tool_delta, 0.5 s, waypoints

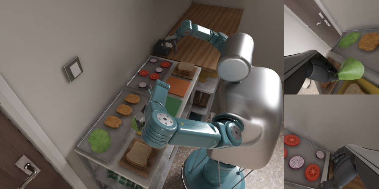R 167 719 1149, 0 100 0, -70 0 71, 78, tips 15 0 124, 21 93 126, 4 94 125. L -27 767 536, -1 100 0, 72 1 70, 0, tips 16 -40 126, 21 -54 126, 4 -51 126. Base. Camera 864, -3 71 70, 100 4 0

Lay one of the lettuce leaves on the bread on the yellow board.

R500500500500500500501t500500500i500500500m500499500 L464567515499499520500t500485495i499510497m500505498
